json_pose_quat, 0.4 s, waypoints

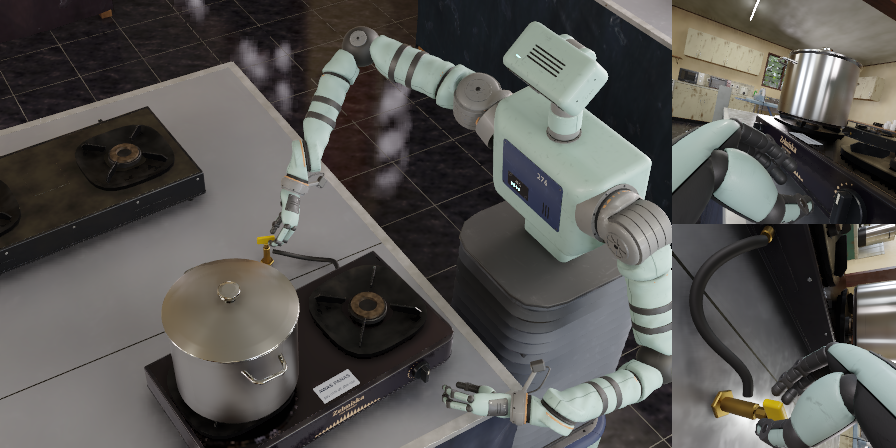R 536 -345 80, 49 -25 -84, 38 92 -6, 24, tips 13 21 104, 18 57 105, 4 58 105. L 434 220 96, 21 -90 -38, -95 -10 -30, 23, tips 13 -20 105, 18 -57 106, 3 -55 105. Camera 1173 994 1524, -37 -62 -69, -86 50 1
{"right": {"position": [0.536, -0.345, 0.080], "rotation": [0.274, 0.180, 0.941, -0.083], "gripper": 0.024, "thumb": [0.013, 0.021, 0.104], "index": [0.018, 0.057, 0.105], "middle": [0.004, 0.058, 0.105]}, "left": {"position": [0.434, 0.220, 0.096], "rotation": [0.267, 0.556, -0.617, 0.488], "gripper": 0.023, "thumb": [0.013, -0.020, 0.105], "index": [0.018, -0.057, 0.106], "middle": [0.003, -0.055, 0.105]}}

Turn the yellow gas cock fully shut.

{"right": {"position": [0.536, -0.346, 0.080], "rotation": [0.275, 0.180, 0.941, -0.083], "gripper": 0.014, "thumb": [0.013, 0.025, 0.104], "index": [0.018, 0.049, 0.105], "middle": [0.004, 0.051, 0.105]}, "left": {"position": [0.430, 0.262, 0.122], "rotation": [0.268, 0.555, -0.617, 0.489], "gripper": 0.042, "thumb": [0.013, -0.009, 0.105], "index": [0.018, -0.069, 0.106], "middle": [0.004, -0.069, 0.105]}}
